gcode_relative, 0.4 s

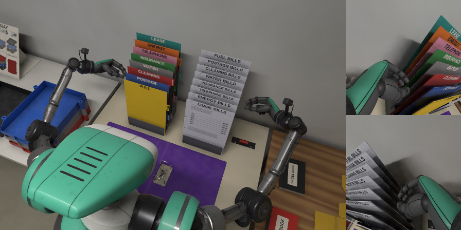R 656 -311 288, -1 91 -41, 100 -2 -8, 7, tips 15 36 125, 24 58 125, 6 58 126, -10 40 66, -22 39 60. L 644 281 269, -5 -91 -42, -100 1 8, 8, tips 15 -36 125, 23 -58 125, 6 -58 125, -10 -40 66, -21 -40 59. Base. Camera -153 -252 1137, 59 20 -78, 35 -94 2

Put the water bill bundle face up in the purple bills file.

T1 G91 G1 X1.6 Y-0.4 Z-0.4 A0.0 B0.0 C0.0 S7.1
T2 G91 G1 X1.1 Y0.1 Z-0.8 A0.0 B0.0 C0.0 S7.2
